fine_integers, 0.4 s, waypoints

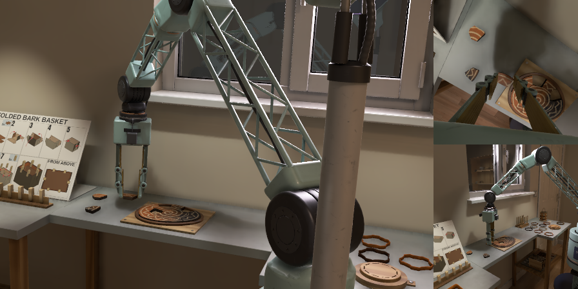R 694 -542 73, 2 0 -100, -91 -42 -2, 47. Base. Camera -63 946 586, 29 -93 -21, -95 -31 5
69364,-54194,7258,-26374,16846,-282,4740,0,0,0

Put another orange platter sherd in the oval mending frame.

59608,-58859,5919,-28005,14345,34,4319,-11,2,0
